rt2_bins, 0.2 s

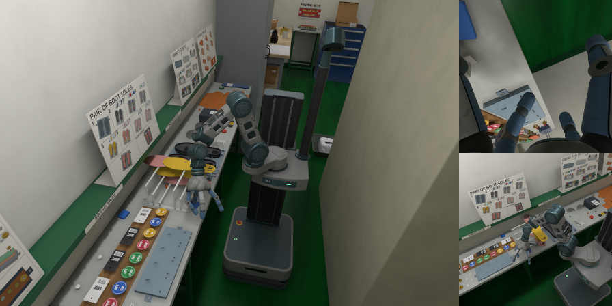R 503 -299 922, 51 18 -84, 75 40 54, 160, tips 0 -126 136, 100 0 154, 0 72 158, -14 0 158. Base. Camera 1372 -45 1855, -82 -13 -56, -19 98 5

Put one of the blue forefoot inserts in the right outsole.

0 129 129 127 128 128 128 0 128 128 128 128 128 128 128 128 128 128 128 128 128 128 128
